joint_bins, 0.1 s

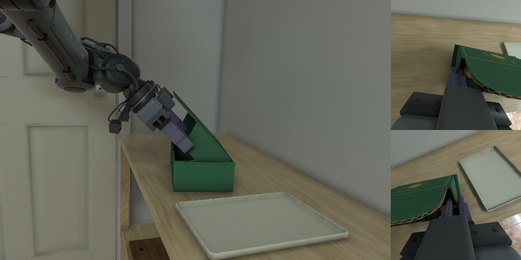R joints -6 21 -70 93 69 -41 27, 324 -135 110, 69 -19 -69, -27 -96 -1, 18. L joints -20 6 -34 94 20 -27 1, 379 50 106, 69 -19 -69, -26 -97 1, 2. Torso joints 668. Camera 81 -801 283, 36 91 -20, 93 -36 5

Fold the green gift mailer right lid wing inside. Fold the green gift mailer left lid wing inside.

119 132 133 138 130 132 121 49 128 128 128 128 128 128 128 8 128
